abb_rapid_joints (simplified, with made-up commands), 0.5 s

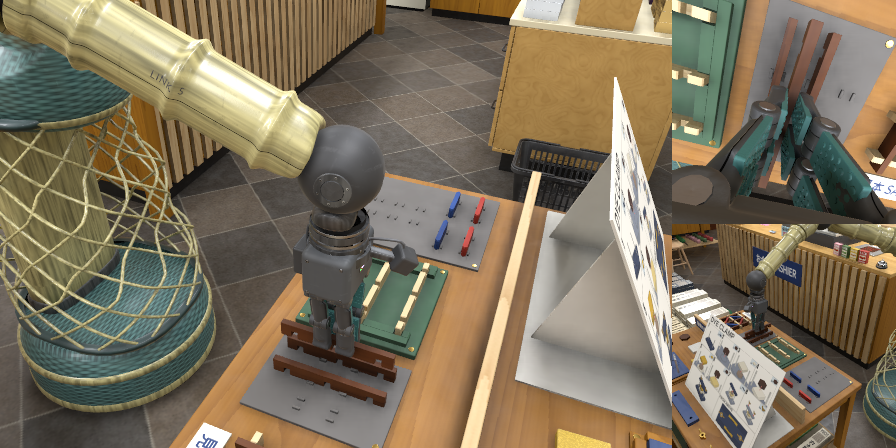R joints 116 38 31 68 -52 -63 11, 897 -488 66, 0 0 -100, -3 -100 0, 7. Torso joints 599. Camera 1062 -937 575, -28 76 -58, 93 36 2
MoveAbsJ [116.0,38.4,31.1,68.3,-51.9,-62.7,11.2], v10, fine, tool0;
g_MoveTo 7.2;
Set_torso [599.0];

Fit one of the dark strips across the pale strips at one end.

MoveAbsJ [116.2,33.7,32.1,72.7,-51.9,-60.5,18.8], v200, fine, tool0;
g_MoveTo 0.0;
